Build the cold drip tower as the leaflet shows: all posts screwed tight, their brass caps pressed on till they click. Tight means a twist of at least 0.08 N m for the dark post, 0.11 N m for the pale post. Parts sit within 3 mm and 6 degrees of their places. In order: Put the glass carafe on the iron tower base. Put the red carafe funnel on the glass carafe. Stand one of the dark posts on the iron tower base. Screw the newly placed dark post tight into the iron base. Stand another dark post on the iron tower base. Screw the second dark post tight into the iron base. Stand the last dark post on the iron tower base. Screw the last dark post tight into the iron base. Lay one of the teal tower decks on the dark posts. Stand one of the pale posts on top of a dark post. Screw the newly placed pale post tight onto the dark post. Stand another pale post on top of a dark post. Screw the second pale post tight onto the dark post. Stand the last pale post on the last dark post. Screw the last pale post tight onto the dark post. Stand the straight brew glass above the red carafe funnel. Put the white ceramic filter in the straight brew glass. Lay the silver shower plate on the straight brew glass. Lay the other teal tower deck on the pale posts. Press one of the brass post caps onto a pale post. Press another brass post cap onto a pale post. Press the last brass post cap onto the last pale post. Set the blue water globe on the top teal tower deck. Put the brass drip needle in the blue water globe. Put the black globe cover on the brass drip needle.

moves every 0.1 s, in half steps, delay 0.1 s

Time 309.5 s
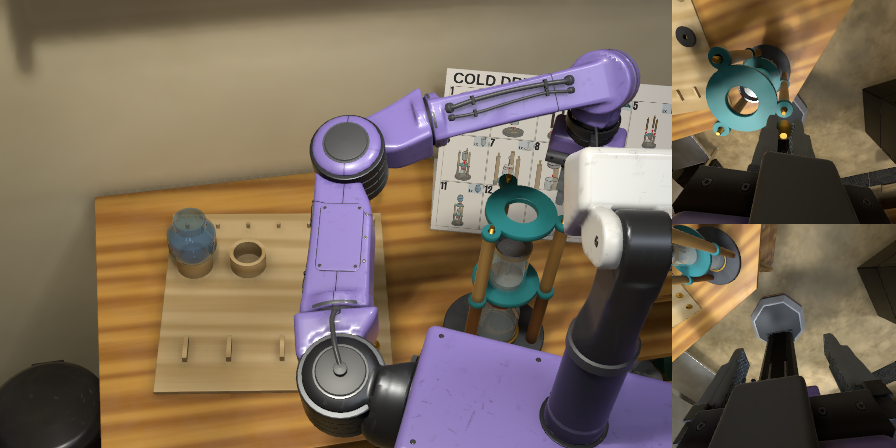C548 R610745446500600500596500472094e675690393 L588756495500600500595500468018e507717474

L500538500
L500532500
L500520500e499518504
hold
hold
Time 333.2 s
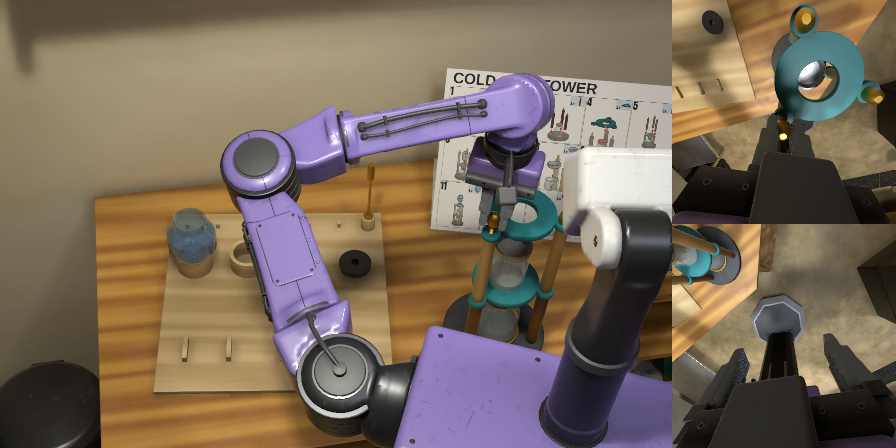C548 R610745446500600500596500472094e675690393 L561761490500600500595500468017e480721470

hold
hold
L498506499
L498514499
L498522499e498518503
L500524500
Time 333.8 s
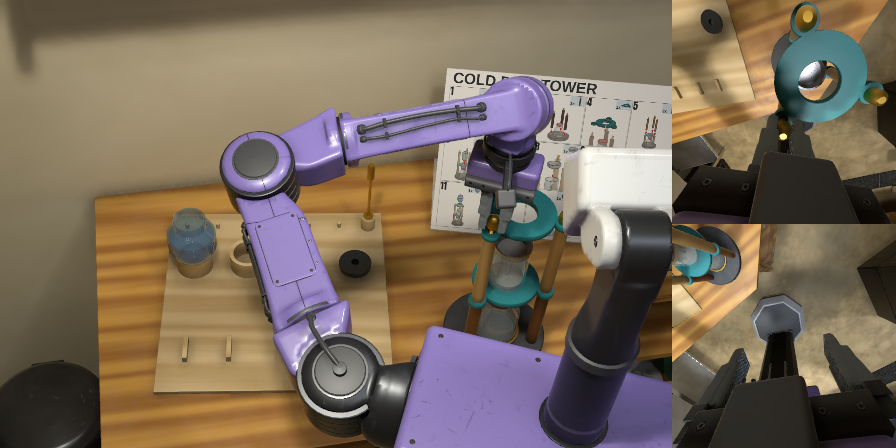C548 R610745446500600500596500472094e675690393 L561762489500600500595500468017e480721470

L500518500
hold
hold
hold
hold
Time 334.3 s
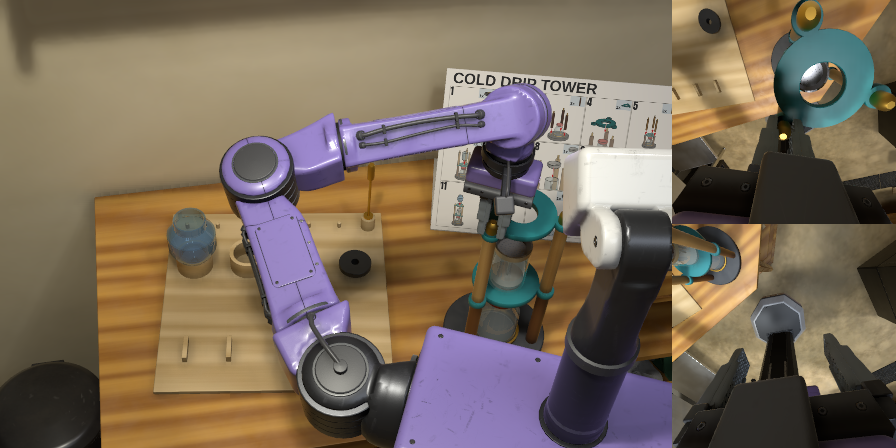C548 R610745446500600500596500472094e675690393 L560766490500600500595500468017e479724471

hold
L500506500
L500510500
L500516500
L500520500
L500522500
L498518499
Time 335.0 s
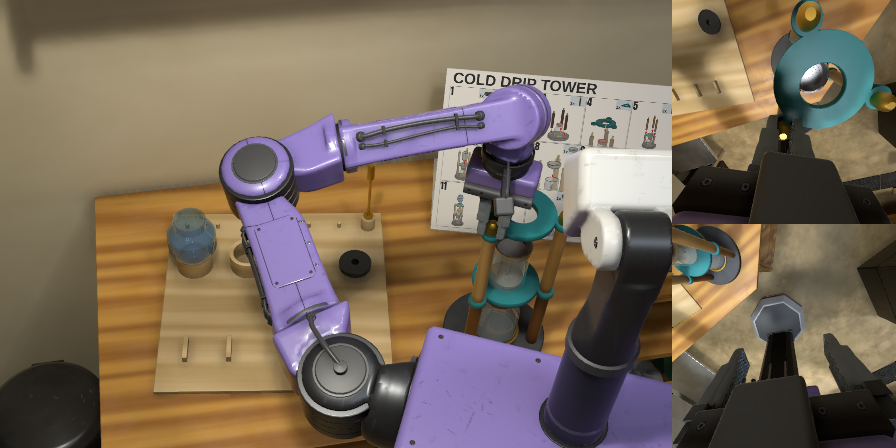C548 R610745446500600500596500472094e675690393 L560766490500600501595500467017e479724471

L498506499
L498494499497500500500
L498490499
hold
hold
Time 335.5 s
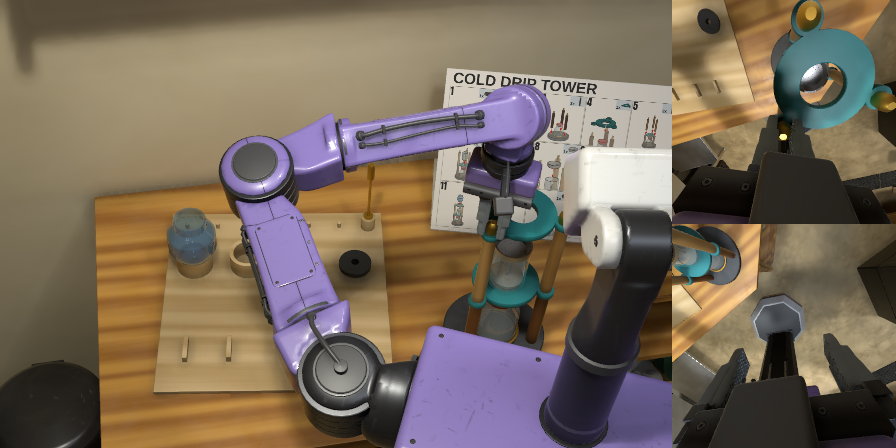C548 R610746446500600500596500472094e675690393 L560766490500600500595500467017e479723471

hold
hold
L500490497500500500514
hold
hold
hold
